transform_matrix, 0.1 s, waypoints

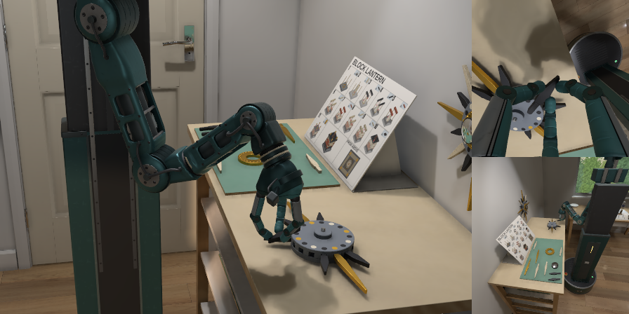R 312 315 84, 0 0 -100, -83 -56 0, 21, tips 0 -18 152, 16 9 152, -16 9 152. Base. Camera 1432 -51 742, -90 22 -39, 23 97 2
matrix: 0.557 -0.831 0.002 0.312 -0.831 -0.557 -0.003 0.315 0.004 0.000 -1.000 0.084; gripper: 0.021; thumb: 0.000 -0.018 0.152; index: 0.016 0.009 0.152; middle: -0.016 0.009 0.152
base: 0.000 0.000 0.000

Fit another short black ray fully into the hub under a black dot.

matrix: 0.559 -0.829 0.001 0.311 -0.829 -0.559 -0.011 0.316 0.010 0.006 -1.000 0.084; gripper: 0.006; thumb: 0.000 -0.015 0.152; index: 0.015 0.008 0.152; middle: -0.014 0.006 0.150
base: 0.000 0.000 0.002
